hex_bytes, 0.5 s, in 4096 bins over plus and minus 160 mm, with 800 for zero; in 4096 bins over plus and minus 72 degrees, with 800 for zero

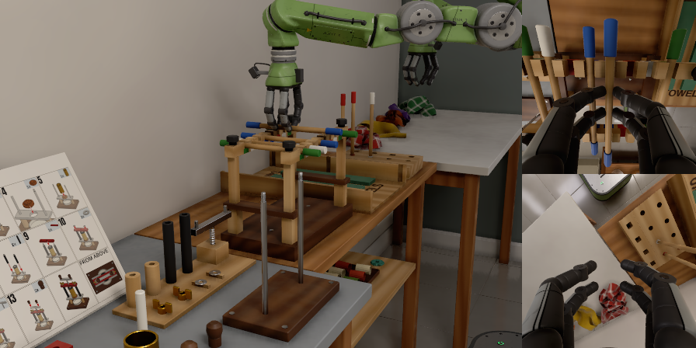R 537 264 2132, -3 100 -2, -90 -3 -44, 33, tips 18 -25 147, 18 25 147, -18 24 146, -18 -25 147. L 51 280 1471, 0 100 0, 49 0 87, 6, tips 18 11 146, 18 -11 146, -18 -11 146, -18 12 146. Base. Camera 1301, 0 26 96, 100 2 0

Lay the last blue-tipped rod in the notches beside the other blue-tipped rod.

800800800800800800BD38008008008008008008008008008008008007FC814802800800800FFF800800800800800800800800800800800800800800800
